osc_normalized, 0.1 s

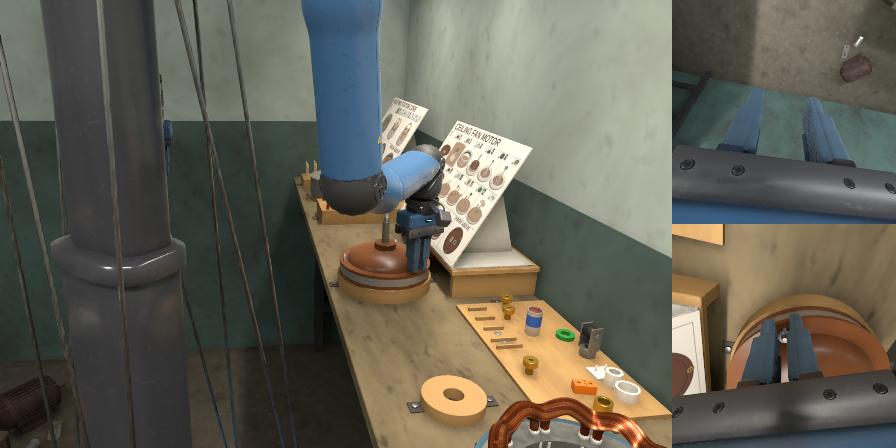R 473 -200 74, 0 1 -100, -88 47 1, 13. L 347 458 217, 19 18 -97, -67 74 1, 40. Base. Camera -520 -591 515, 81 49 -32, 52 -85 2

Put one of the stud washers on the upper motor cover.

[-0.001, 0.000, -0.016, 0.000, 0.000, 0.000, 0.81, 0.000, 0.000, 0.000, 0.000, 0.000, 0.000, 0.15, 0.000, 0.000, 0.000]
